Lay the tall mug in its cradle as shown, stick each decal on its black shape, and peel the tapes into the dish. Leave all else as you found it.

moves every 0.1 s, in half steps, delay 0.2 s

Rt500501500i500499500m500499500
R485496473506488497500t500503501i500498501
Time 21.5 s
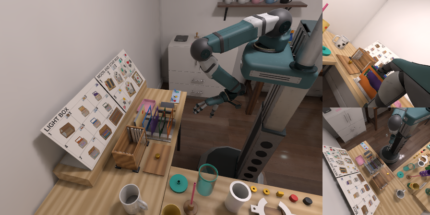C540 R555670433454588488413453486096t515488623i521606624m504606625e542574435

R461488427516468494500t500513503i500492502m500495500
R446482397523458492500t500506501i500494501m500495500
R445480389525458492500t500505500i500495500m500495500
R447480391525460494500t500501499i500497499m500495500
R447480391524462496500t500503500i500496500m500495500
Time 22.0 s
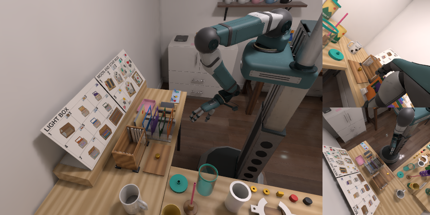C540 R545668414462592491419462456088t515497625i521598626m504601625e545553418

R445480389524464496500t500504500i500495500m500495500
R447480389524468496500t500505500i500494500m500494500
R449480388524468498500m500495500
R449482390522470498500t500505500i500495500m500494500
R449482388522470498500t500504500i500495500m500495500
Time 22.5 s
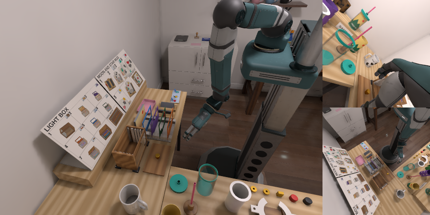C540 R530663385466594501438479424075t515502625i521591625m504593625e557530404

R449482388522472498500t500505500i500494500m500494500
R449482390522472498500t500510500i500495500m500490500
R449482390522472500500t500505500i500494500m500494500
R449482390522472500500t500510500i500495500m500494500
R449482390520474500500t500504500i500494500m500494500
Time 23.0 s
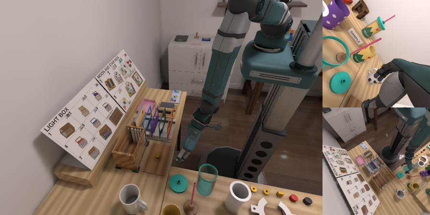C540 R513658352465593513464500407056t515511625i521582625m504582625e564526398

R449482390520474500500t500510500i500495500m500495500
R451484390520474500500t500503500i500495500m500495500
R466486419514482501500t500503500i500495500m500495500
R486492463506492499500i500499500m500499500
Rt500509498i500494499m500497499
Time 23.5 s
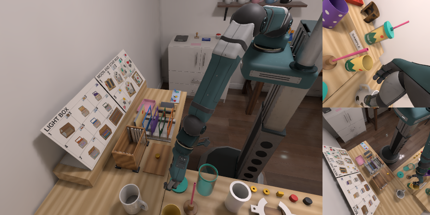C540 R501654328462590521484516403042t515519625i521575625m504575625e566538391

Rt500501500i500499500m500499500
Rt500509498i500494499m500496499
Rt500502500i500499500m500499500 B504500501
Rt501510498i500494499m500497499 B514500503
Rt500496501i500502501m500500501 B528500506
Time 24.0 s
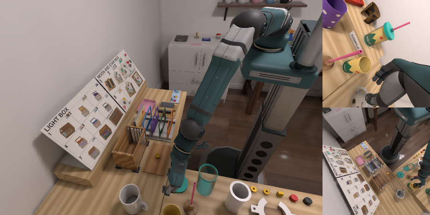C540 R501653327462590521484516403030t515526623i521570625m504572625e565539391

B540500510
B550501512
B557501514
B560501513
B560501513
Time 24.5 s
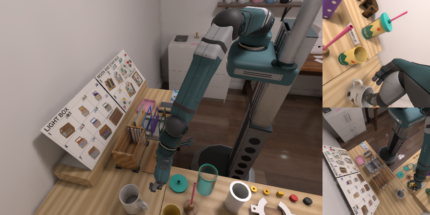C540 R484653331461590520488516402034t515522624i521572626m504572626e547539397

B556501513
B550501511
B539500508
B527500505
B513500504
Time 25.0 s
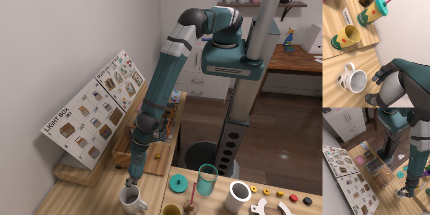C540 R462654336461590518492516402034t515522624i521572626m504572626e523539404

hold
hold
hold
hold
hold
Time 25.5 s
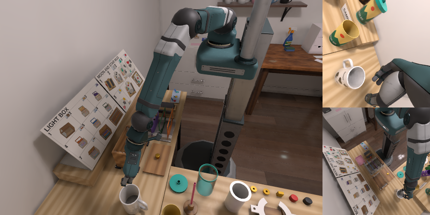C540 R461653336460590518493516402035t515522624i521572626m504572626e520539405

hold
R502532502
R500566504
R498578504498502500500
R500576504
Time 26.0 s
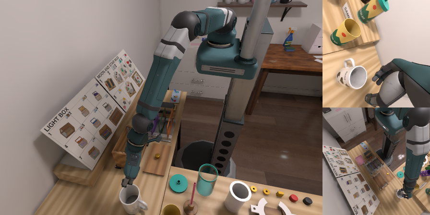C540 R461661336461590518493517402035t515522624i521572626m504572626e519545404

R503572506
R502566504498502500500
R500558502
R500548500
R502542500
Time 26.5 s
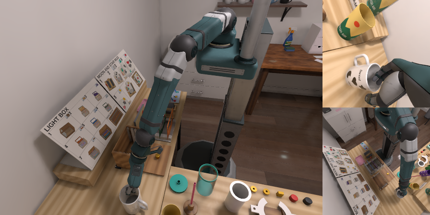C540 R461681337461590518491516402036t515521624i521572626m504572626e519563404

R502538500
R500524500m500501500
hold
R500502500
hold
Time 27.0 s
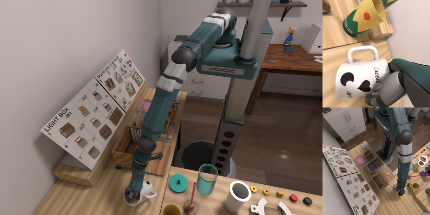C540 R461688337461590518491515402036t515521624i521572626m504572625e520572405

R502500502
R507496511504496502500
R514492521506492501500m499501500
R518492524506492501500
R519494526508492501500
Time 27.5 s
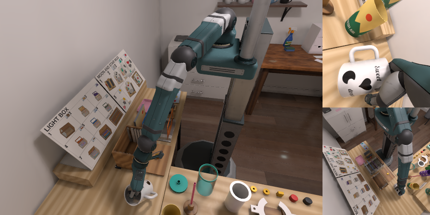C540 R463687339460590518494517402035t515521624i521572626m504572625e519568405

R517496527508492501500
R519498526508492501500
R519500526508490501500
R519502526508490501500
R516506525508492501500m501500500
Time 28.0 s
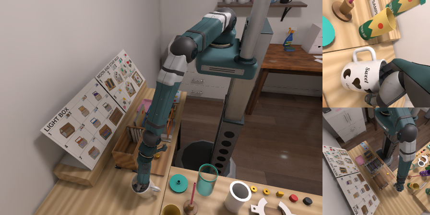C540 R468686347457588521502524403036t515521624i521572626m503572625e519560404

R514506521506492501500
R514506519506492499500
R514506517506494499500
R511506515506494499500
R511506515504494500500
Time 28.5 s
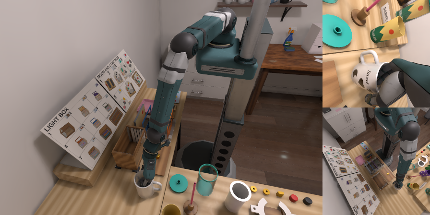C540 R472687352454586522509530405035t515522624i521572626m504572625e519557404

R507504509
hold
hold
hold
R498500502
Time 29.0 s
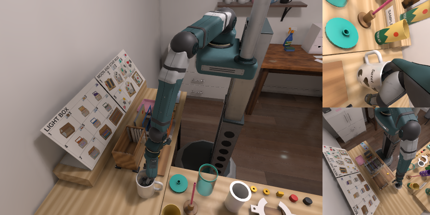C540 R474688354454586523511532406035t515522624i521572626m504572625e519557403

hold
R498500502
Ri501501499
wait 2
R500500502t500505500i500497500m500495500
hold
Rt500505500m500495500
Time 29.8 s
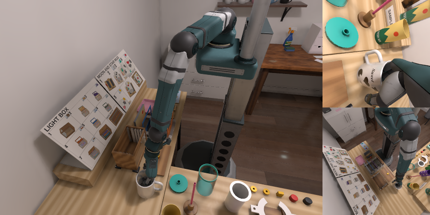C540 R474688354454586523511532406035t515522624i522572625m504572625e519557404

Rt500504500i500497501m500495500
Rt500504500i500497501m500495500
Rt500504500i500496500m500495500
Rt500504500i500494500m500495500
Rt500504500i500494500m500495500
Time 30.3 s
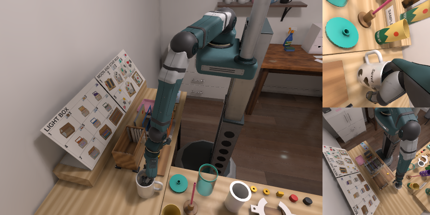C540 R474688354454586523511532406021t515529624i521567626m504563625e519557404

Rt500504500i500495500m500495500
Rt500504500i500494500m500495500
Rt500504500i500494500m500495500
Rt500504500i500494500m500500499
Rt499504500i500494499
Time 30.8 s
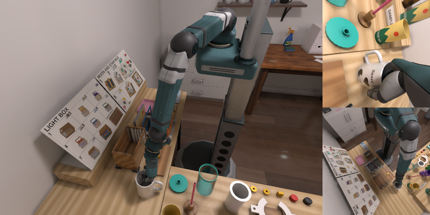C540 R474688354454586523511532406008t516535624i521558626m505557626e519557404

Rt499505500i500499499
Rt500506498i499494498m500498500
Rt502519492i499485494m500492498
Rt504530484i498476489m500488495
Rt505533482i498474487m500488494
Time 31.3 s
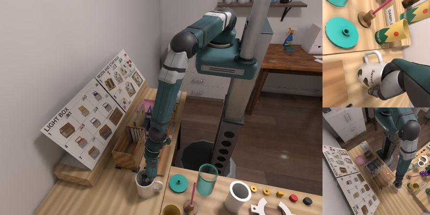C540 R474688354454586523511532406002t515539624i521556626m505556625e519557404

R500498500t504534482m500488494
R499486486502496500500i498477488
R499474472t504531484i499479490m501490495
R501460470500496500500t502525489i499484493m501492497
R500446474t503525488i499483492m501491496
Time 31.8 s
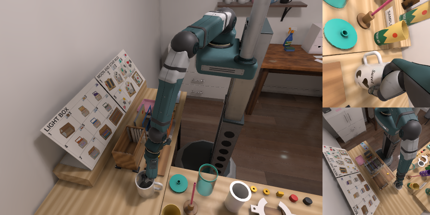C540 R474686351454586523513532406000t516540624i521553625m503555625e520556403

R499428486500498500500t503527487i499479490m501489495
R500412496t505530484i499477488m501486492
R502402500502500498500t506531483m502485491
R500394500504504496500i498477488
R498382498509508489500
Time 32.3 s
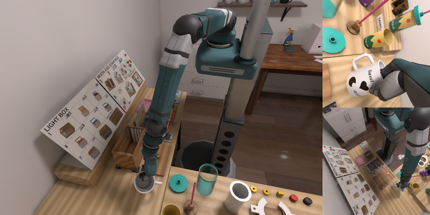C540 R474666347453586523515533407000t514541623i522553625m504557626e522539403

R498376504515512485500
R497386530516516482500
R498404562516520482500
R499438595513522485500t506530484m496484491
R499472617509522489500
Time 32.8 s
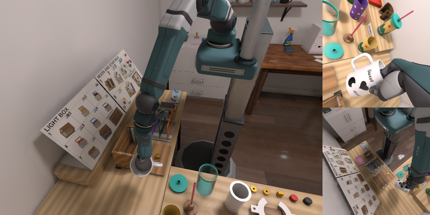C540 R474636354468587537509541409000t514542623i521553625m509557625e525517411

R500492627507522491500
R498498627507524491500t507531483m504487493
R498500629507526491500t505531483i499475487m504490495
R498498627507526491500
R496498629507530489500
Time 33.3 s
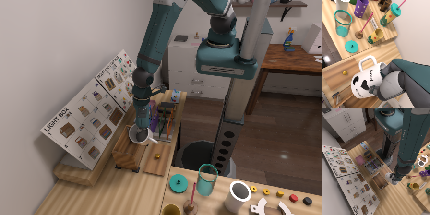C540 R475633388485587548493547412000t517541623i520554626m504554624e522504425

R490500628509534487500t503530484m500488493
R484500628510538481500
R480500628512542477500
R478500627513546473500
R480500623513548471500
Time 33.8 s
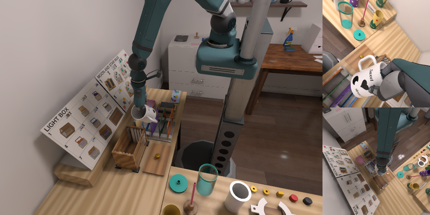C540 R473633423515582555473557423000t516541623i520555626m503554624e514500440

R485502620511548471500
R491502617511548471500
R501502616511548469500
R511504615509548469500
R529504614507548471500
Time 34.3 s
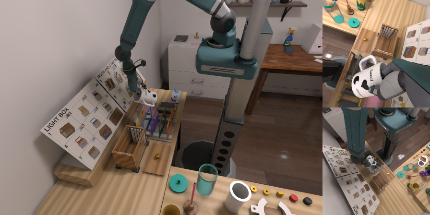C540 R472633456560565546461574445000t516541623i520555626m503554624e503507459

R549502610507548473500
R570502602506546475500
R583506594504544478500t502530484i499474486
R587522586502544476500
R578544577500542476500
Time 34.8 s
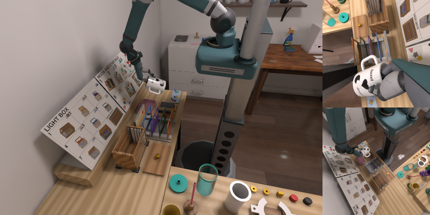C540 R488634485587546516461586467000t517541623i520555626m503553624e500511482

R551580551500534476500
R527612526500522476500
R511628507500514478500
R504622500500508482500t501530484
R504576498501504490500
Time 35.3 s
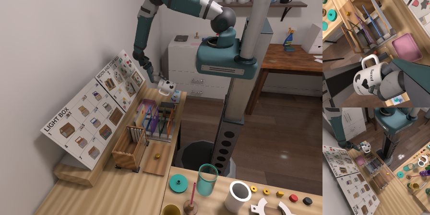C540 R501656496596525490473593477000t517541623i521555626m503553624e494536499

hold
R502502500
hold
R498502500498498500500
R493514491492486499500t500530484m502490495
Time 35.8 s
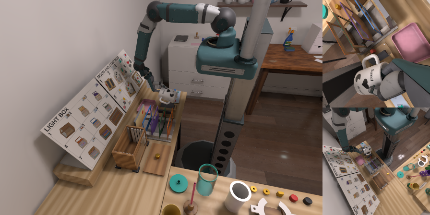C540 R502666496597521488477595478000t517541623i521555626m503553624e492548500

R490528481484474500500
R488534477482470500500
R488536479482472500500
R490538483484474500500
R493538489486480499500
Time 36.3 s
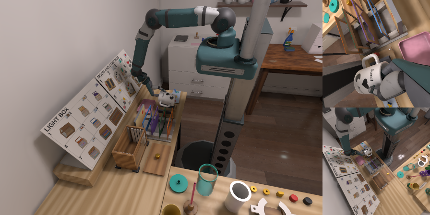C540 R499673492598520506483591461000t517541623i521555626m506553624e490558493

R495536494492490501500
R498530500
R497524506
R495520511
R493516511500502500500t499529485m499490495
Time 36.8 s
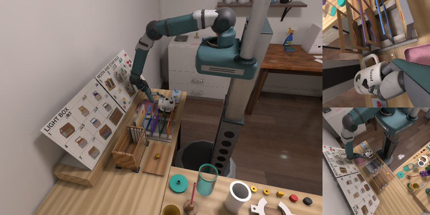C540 R497683491597521513487588454000t517541623i521555626m506553624e490569490

R491514511500504500500
R493510507t500531484i498476487
R496506502
Rt501533483i498479488
hold
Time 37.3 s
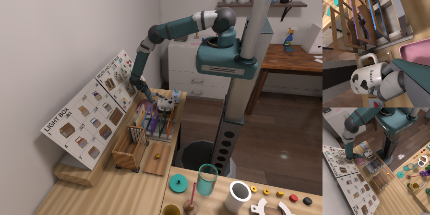C540 R496685493597521511486588454000t515538624i521552625m504552624e492574492

R496502500500500500500
R496504500502504498500
R496506500506506497500
R496506500506508497500
R496506500506508497500i498481490m500493496
R496508502506508495500
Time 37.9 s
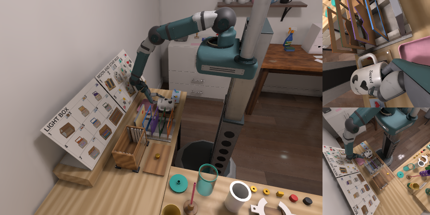C540 R496686493598518508487590458000t514537624i521551624m504552624e492576492

R496508502506508495500
hold
R498506500502502502500t504535483
hold
hold
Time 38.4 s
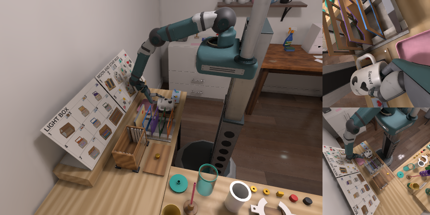C540 R496686493599515504487592462000t513536624i520550624m503552624e493578492

R498498498500500500500
R498494496
R497496492500498500500t505536481
R495500490500496500500
R495506494
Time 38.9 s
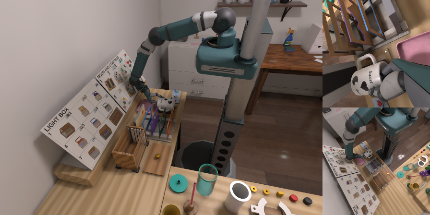C540 R495685492599515505488592462000t514538624i520551624m503552624e492576492

R498512498t504535482
R498512500t506536481i499480489m501493496
hold
hold
hold
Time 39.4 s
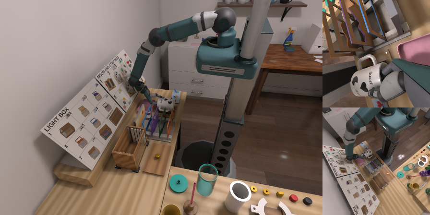C540 R495686491599515506488592462000t514535625i521549624m504549622e492577491

R498508500
R498510500
hold
R498510498t504531487i499487493m501497498
Rt501511497i500496498m500499500
Rt501500500i500502501m500502501
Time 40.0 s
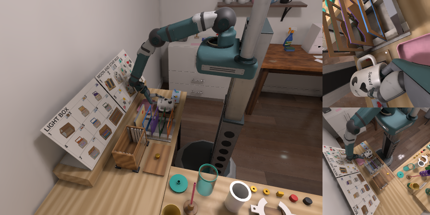C540 R495686491599515506488592462000t514532625i520547623m505547621e492578491

Rt501499500i501505501m499505501
Rt501498499i500507501m499507501
Rt502490498i500519501m500514501
Ri500519502m500516502
Rt502493498i500516501m500516502
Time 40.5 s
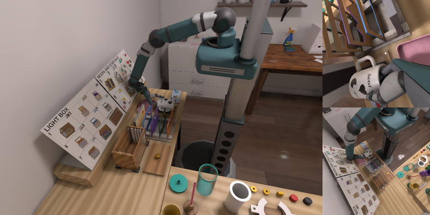C540 R495687491599515506488592462014t514526625i521555624m504555622e492579491

Rt501499500m500510502
Rt500502500i500503500
R498500500500500502500i500502501m500502501
R482502502501498506500
R464502501503498510500
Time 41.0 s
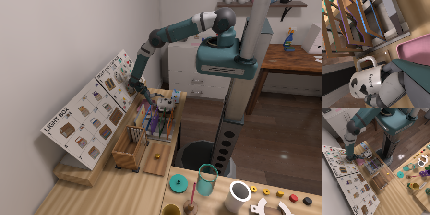C540 R495687491599516506488592462035t515521624i521571625m504570625e492579491

R454502502503498512500
R454494502503498514500t500501501
R466464501504498520500
R478434502506498525500
R490416501507500527500
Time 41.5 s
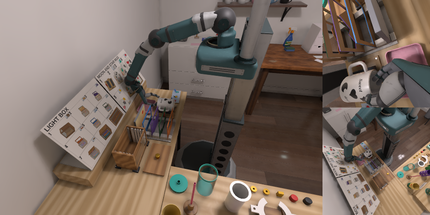C540 R484685492596528509477591464034t515522625i521572626m504571625e491573489

R498418500506500525500
R500448502504500516500
R500482502
hold
hold
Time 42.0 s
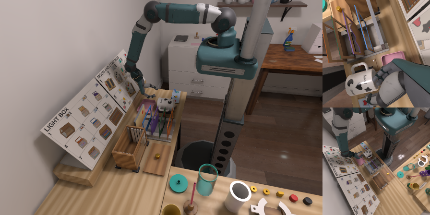C540 R482670492589544510461586468034t515522625i521572626m504571625e489546489

hold
R500500500t500496501i500505501m500497498
Rt500486501i498516501m501483486
Rt500474500i496525500m502476470
Rt500471498i495527497m502477456
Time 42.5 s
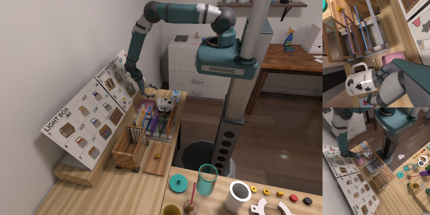C540 R482670492589544510461586468038t515518626i520577627m504566622e489546489

Rt500477497i496520496
Ri498510497
Rm500499494
Rm500501495
Rm500501496
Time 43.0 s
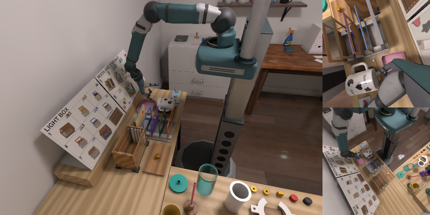C540 R482670492589544510461586468071t515488623i515605624m506543578e489546489

hold
hold
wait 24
R528512543502510520500t500505502i500492502
R556526585508520539500t500511502i500486502
R570528604511522547500t500511501i500490501
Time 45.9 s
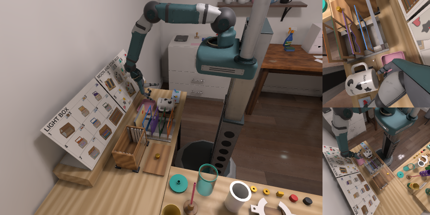C540 R484671495587549508455584470071t515488623i515604624m506544574e490543493

R570528602517522547500t500512500i500489500
R567530596520524544500i500488500
R567532592524524542500t500505499i500487500
R567532594528522540500t500503498i500487500
R569532596532522537500t500510500i500488500
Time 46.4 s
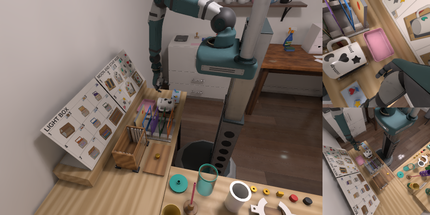C540 R502681523560580502420561496045t515504625i515583625m506544574e504534518

R570532598535522533500t500511500i500488500
R567532590535520529500t500511500i500488500
R544520556524512516500t500510500i500490500
R518508520511504505500t500510500i500495500
R507502505t500510500i500497500
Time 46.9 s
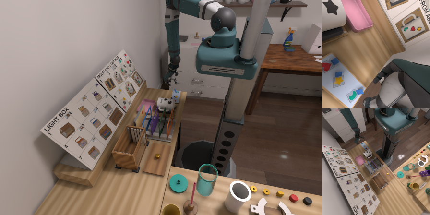C540 R517689545539590517410534526024t515516624i515566625m506544574e519542537

R502500502t500511500
R502500502500500500500t500503499i500495499
Rt501513496i502484495m500500498
Rt500503499i500497499m500499500
Rt501512497i501492497m500500498
